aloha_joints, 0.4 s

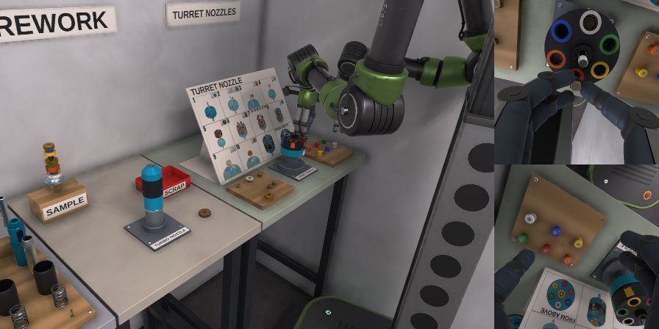R joints -3 -34 125 -38 -79 -105, 274 -278 143, 0 1 -100, -36 93 0, 88, tips 0 -53 145, 12 52 147, -12 52 147. L joints -47 0 98 30 -71 131, 337 -133 145, 0 0 -100, -6 -100 0, 5, tips 0 12 145, 12 -10 147, -12 -9 145. Torso joints 787. Base. Camera -11 961 602, 39 -80 -46, -88 -47 6
[-0.823, 0.007, 1.715, 0.516, -1.242, 2.282, 0.04, 0.000, 0.012, 0.145, 0.012, -0.010, 0.147, -0.012, -0.009, 0.145, -0.054, -0.587, 2.184, -0.666, -1.387, -1.834, 0.70, 0.000, -0.053, 0.145, 0.012, 0.052, 0.147, -0.012, 0.052, 0.147, 0.787, 0.000, 0.000, 0.000]

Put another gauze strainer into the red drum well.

[-0.821, 0.004, 1.684, 0.525, -1.213, 2.260, 0.01, 0.000, 0.011, 0.144, 0.012, -0.007, 0.146, -0.012, -0.009, 0.145, -0.054, -0.587, 2.184, -0.666, -1.386, -1.834, 0.70, 0.000, -0.053, 0.145, 0.012, 0.052, 0.147, -0.012, 0.052, 0.147, 0.787, 0.000, 0.000, 0.000]
